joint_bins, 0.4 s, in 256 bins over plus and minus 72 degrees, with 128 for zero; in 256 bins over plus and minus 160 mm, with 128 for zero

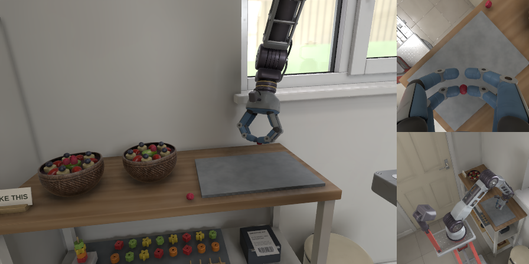R joints 83 47 104 21 45 -59, 338 -488 96, 23 26 -94, 75 -66 0, 9, tips 18 -13 130, 18 11 129, -18 15 130, -18 -13 130. Torso joints 523. Camera 559 118 329, -8 -95 -29, -99 10 -5

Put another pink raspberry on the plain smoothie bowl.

112 128 120 130 132 143 17 128 128 128 128 128 128 128 128 128 128 128 128 128
